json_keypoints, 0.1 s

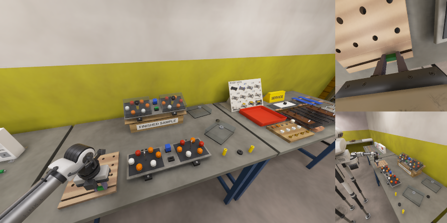R 572 187 32, 0 0 -100, -8 -100 0, 26. Base. Camera 256 -26 580, 81 -25 -53, -29 -96 0
{"arm": {"points": [571.9, 186.3, 151.5, 574.2, 209.9, 31.6, 570.3, 163.7, 31.4]}, "base": [0.0, 0.0, 0.000]}

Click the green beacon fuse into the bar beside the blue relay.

{"arm": {"points": [571.9, 186.2, 156.0, 573.8, 205.5, 36.1, 570.6, 168.1, 35.9]}, "base": [-0.1, -0.1, 0.000]}
